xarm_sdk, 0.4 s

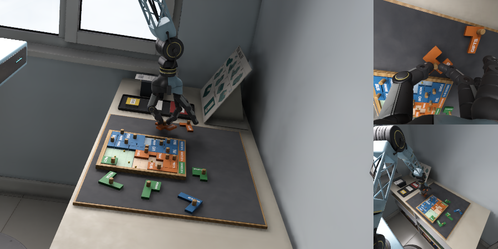R 662 314 70, 8 1 -100, 99 15 8, 9, tips 0 -17 176, 30 113 166, 0 15 178, -30 113 166. Base. Camera 622 -1199 706, 8 92 -39, 99 -2 15
arm.set_servo_cartesian([662.1, 314.3, 70.2, 175.7, 0.1, 98.7])
arm.set_gripper_position(48)
arm.move_thumb(0.0, -16.8, 175.8)
arm.move_index(30.3, 113.1, 165.9)
arm.move_middle(0.0, 15.0, 178.2)
arm.move_ring(-30.3, 112.6, 166.4)
base.move(0.0, 0.0, 0.0)

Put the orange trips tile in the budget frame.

arm.set_servo_cartesian([657.2, 271.2, 90.5, 176.0, 0.1, 75.0])
arm.set_gripper_position(0)
arm.move_thumb(0.0, -12.4, 174.0)
arm.move_index(30.3, 106.1, 170.9)
arm.move_middle(0.0, 8.3, 176.0)
arm.move_ring(-30.3, 105.6, 170.4)
base.move(0.1, 0.0, 0.0)
